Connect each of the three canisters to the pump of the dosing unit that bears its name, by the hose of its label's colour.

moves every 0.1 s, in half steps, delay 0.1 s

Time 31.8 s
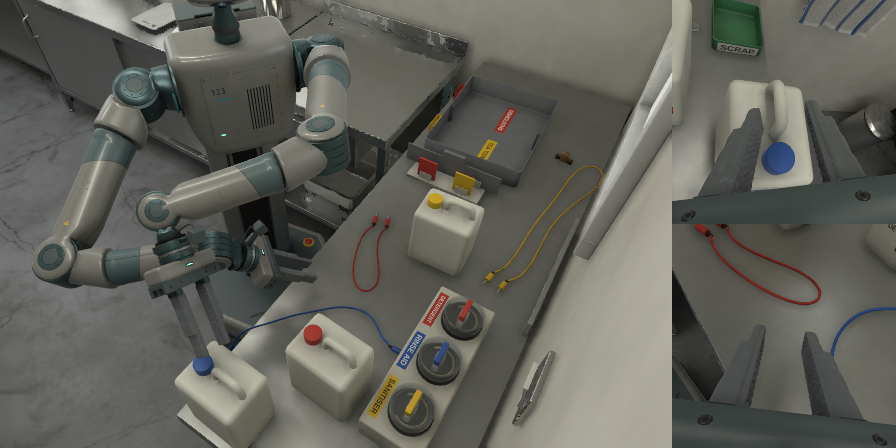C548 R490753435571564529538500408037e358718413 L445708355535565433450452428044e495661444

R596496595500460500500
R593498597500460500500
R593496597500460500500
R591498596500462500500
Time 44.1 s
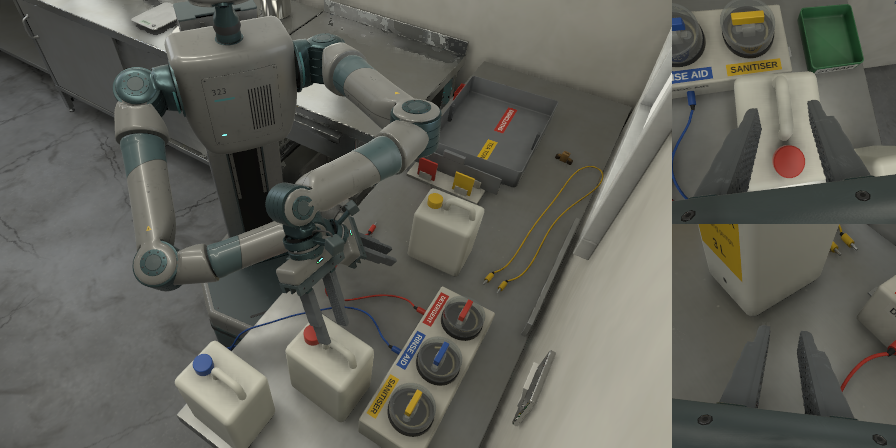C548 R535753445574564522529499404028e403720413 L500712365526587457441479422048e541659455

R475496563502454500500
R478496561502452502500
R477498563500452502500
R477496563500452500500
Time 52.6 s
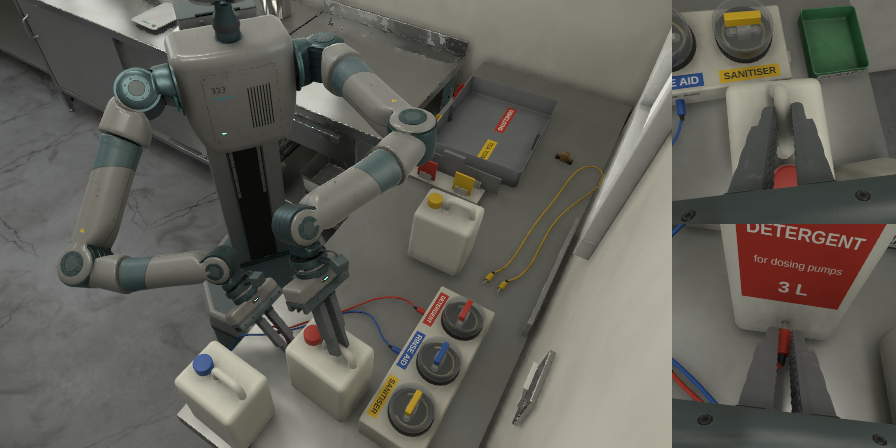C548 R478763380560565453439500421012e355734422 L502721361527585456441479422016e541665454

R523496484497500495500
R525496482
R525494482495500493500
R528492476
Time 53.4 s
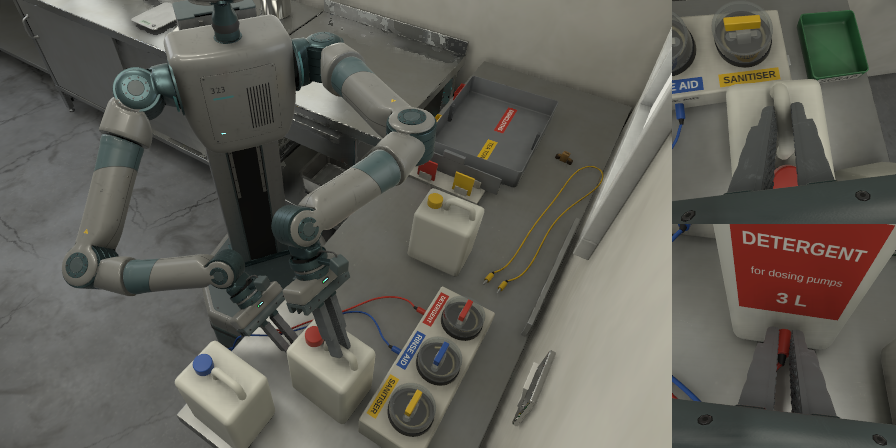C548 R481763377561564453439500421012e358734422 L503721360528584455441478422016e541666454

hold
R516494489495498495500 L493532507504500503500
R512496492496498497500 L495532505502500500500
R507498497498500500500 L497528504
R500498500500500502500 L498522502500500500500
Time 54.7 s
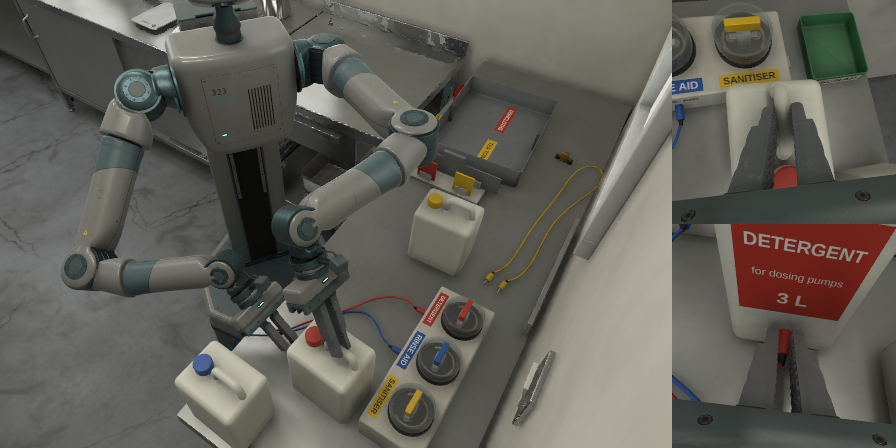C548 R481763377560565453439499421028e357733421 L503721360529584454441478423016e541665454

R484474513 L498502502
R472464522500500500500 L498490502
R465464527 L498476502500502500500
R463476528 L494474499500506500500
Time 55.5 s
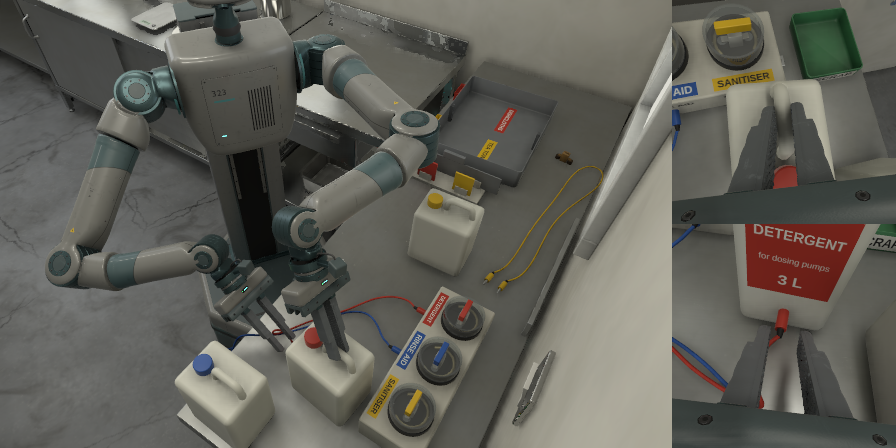C548 R473757383560565453439499421028e349731422 L501720358526584452434479428016e541665454

L470476495500524502500
L468476495500526502500
L468478495500526502500
L471476493500524502500
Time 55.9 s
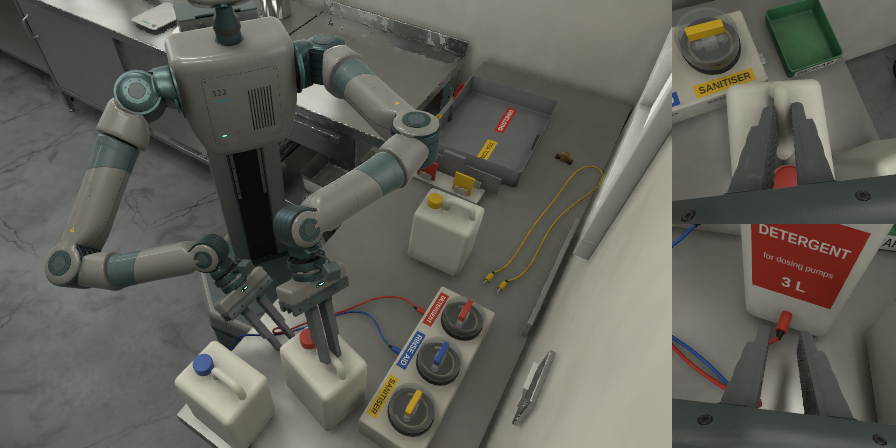C548 R473757383560565453439499421028e349731422 L497720356518584449424479438016e542665455

L470476495500524502500
L472476495500522502500e492490497
L476476498500520502500e496490499
L482476499500516502500e494494497
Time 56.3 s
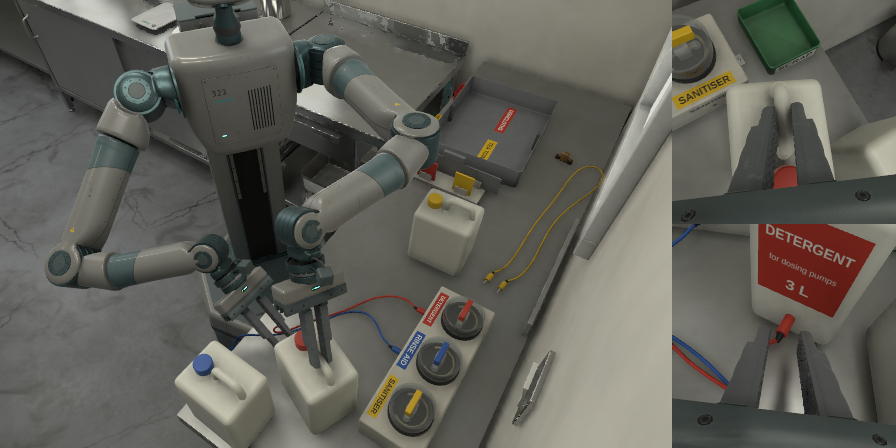C548 R473757383560565453439499421028e349731422 L493720354510584447416479449016e542665455

L486478502500512500500
L491492505
L497508508498500500500
L500510510
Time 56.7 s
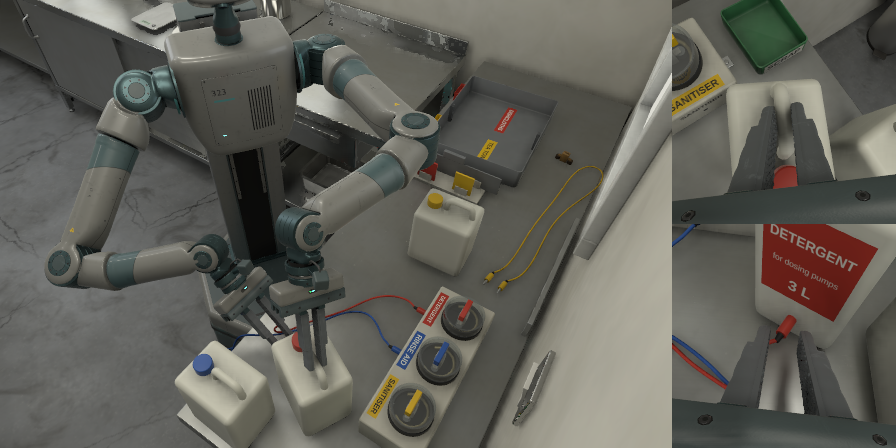C548 R473757384560565453439499421028e349731422 L491720353508584447414479454016e541666454

hold
L499510508500498500500
R500498502
L498510510
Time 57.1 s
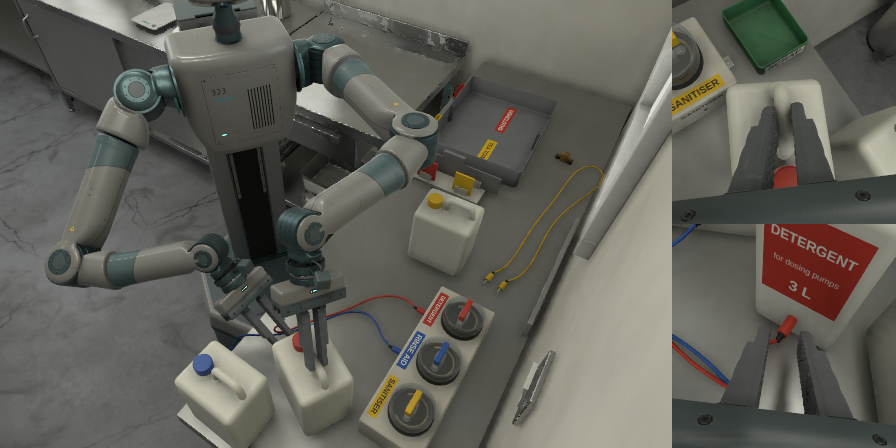C548 R473757384560565453439499421028e349731422 L491721353508584447414478453016e541666454

hold
hold
R499496504
R499494506
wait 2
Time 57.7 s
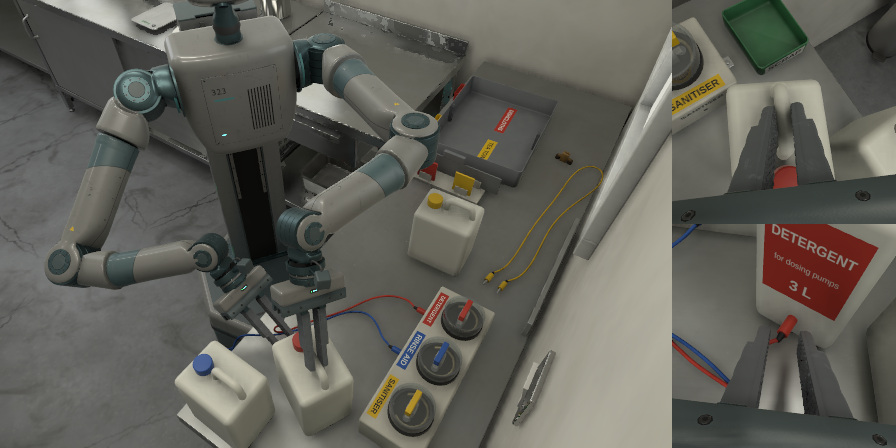C548 R472757384560565453439499421028e349731422 L491721353508584446414478453016e541666454

hold
L497504506500500500529
L499494506
L497472516
L503452531
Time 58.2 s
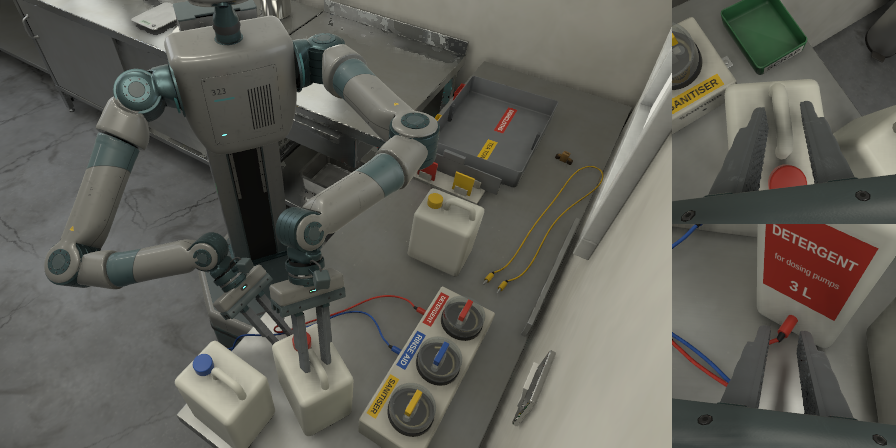C548 R472757384560565453439499421028e349731422 L491720353508584446414478454045e541666454

L515440553502506498500
L537440571502514498485
L565462582505522497500
L587492586507528497500
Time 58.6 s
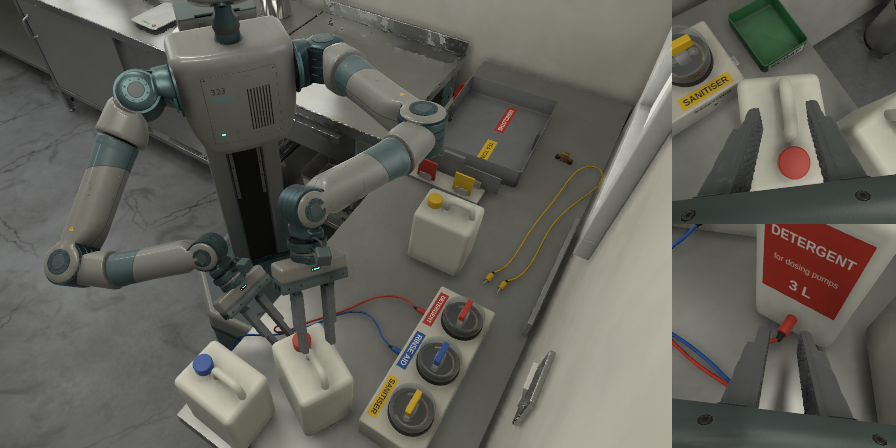C548 R472757384560565453439499421028e349731422 L494709362506584446412479458030e552660461

L600512584507532497500
L604518582507534495500e605518589
L604520582507534495500e598518594
L604518582505534495500e589516596
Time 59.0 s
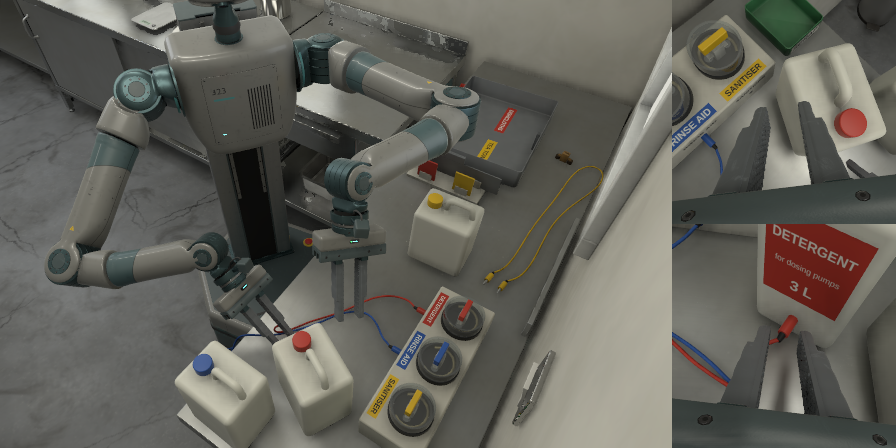C548 R472757384560565453439499421028e349731422 L512711376498586448405483475030e571662477

L606520579505534495500
L607520577505534495500
L609520573505534493500
L610520569503536492500
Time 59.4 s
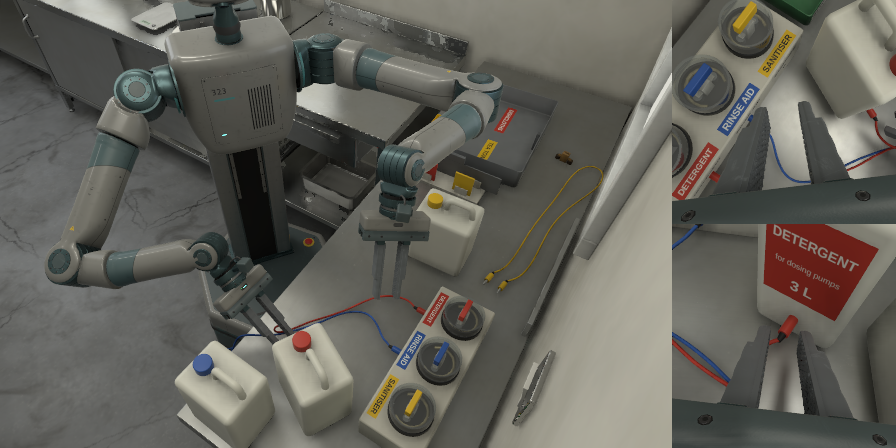C548 R472757384560565453439499420028e349731422 L531714390490587452401486495030e585666495

L611522565503536492500
L611524561503536494500
L614524560503536494500
L614526560501536492500
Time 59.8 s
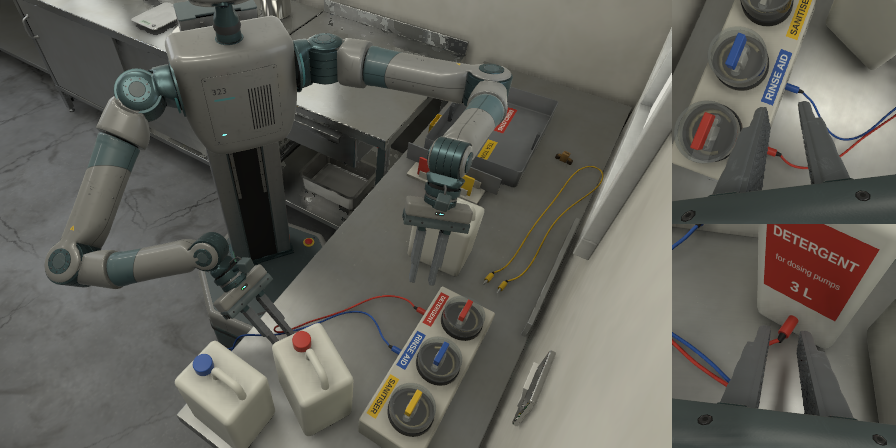C548 R472757384560565453439499421028e349731422 L551719401484588456402490517030e594671511

L611526561499536492500e523514567
L609530563499534492500
L606536567499534494500
L602542568501532494500
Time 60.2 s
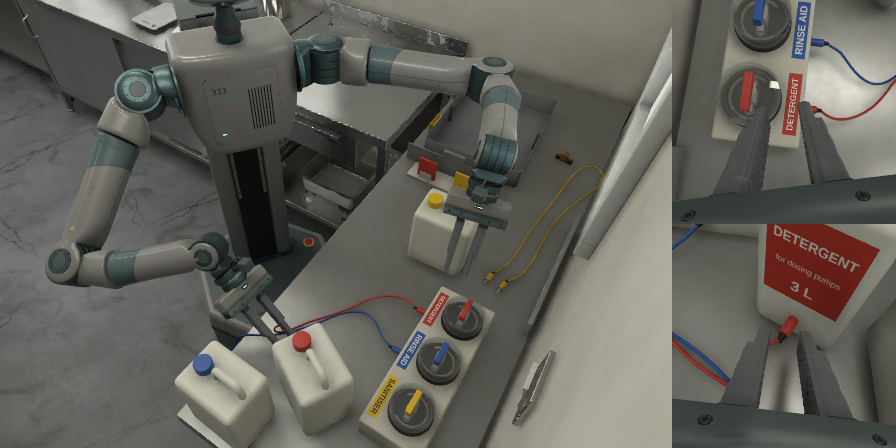C548 R473757384560565453439499421028e349731422 L571724412478589460408494538030e598674524

L598552569501530494500
L591558572499528494500
L583566575499526494500
L576570578499524494500
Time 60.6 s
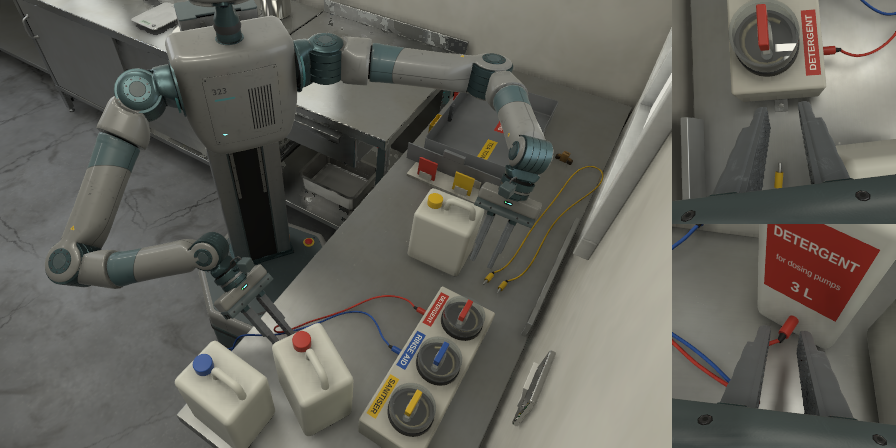C548 R473757384560565453439499421028e349731422 L589734424474590465416497554030e600679534

L572574577499522494500
L567578574501520496500
L553582560501518496500
L533584542500514498500e498522510
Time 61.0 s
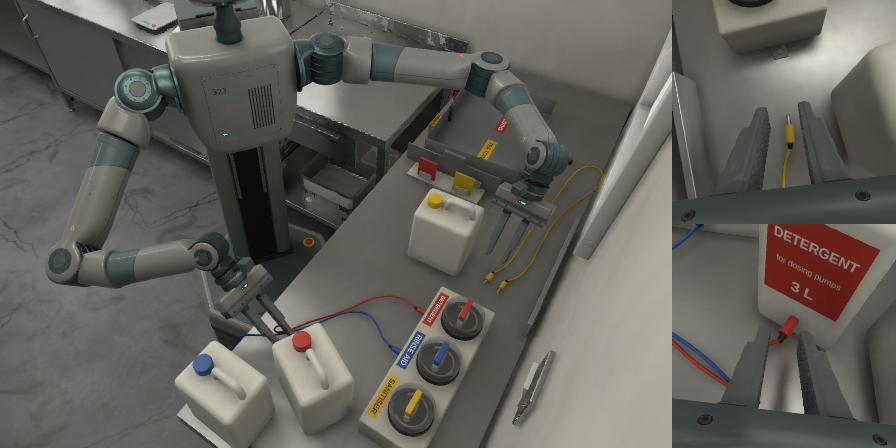C548 R473757384560565453439499421028e349731422 L602748437472590468424499565030e601683542

L513578520e499518496
L501564504e498516486
Re501496496 L496538497e498514488
L496514499500500498500
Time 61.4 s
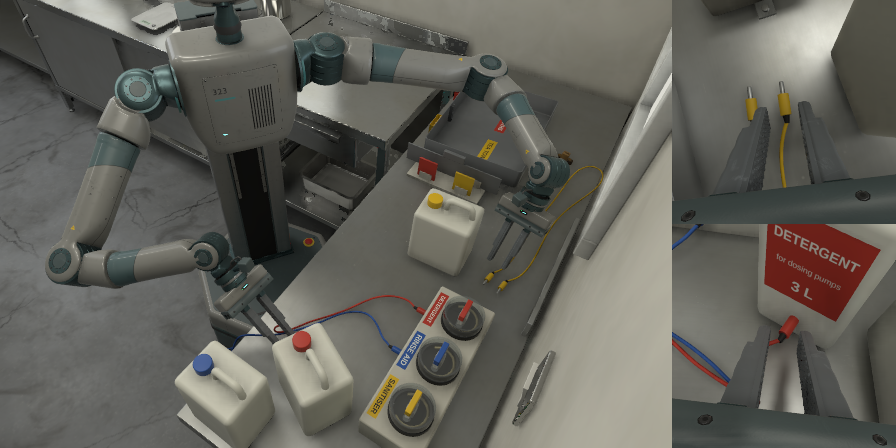C548 R473757384560565453439499421028e349731422 L605761440470590469427500569030e600686542

hold
hold
hold
hold
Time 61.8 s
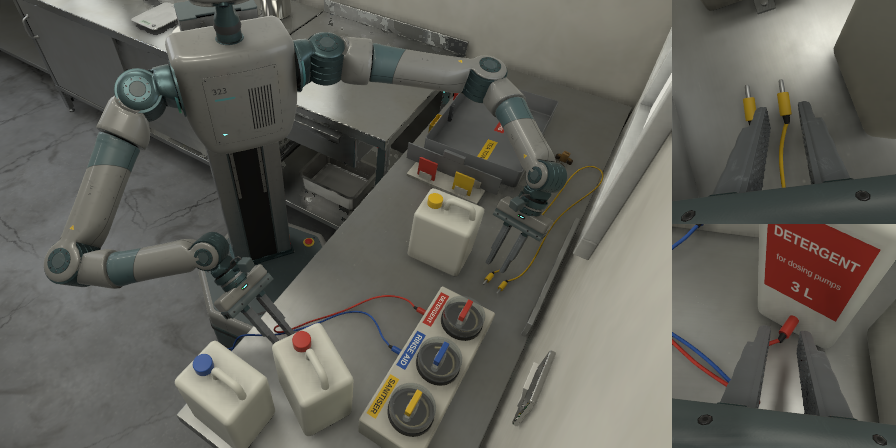C548 R473757384560565453439499421028e349731422 L605763440471591469427500569030e600687542

hold
L496496499
hold
L496496499
L496496499
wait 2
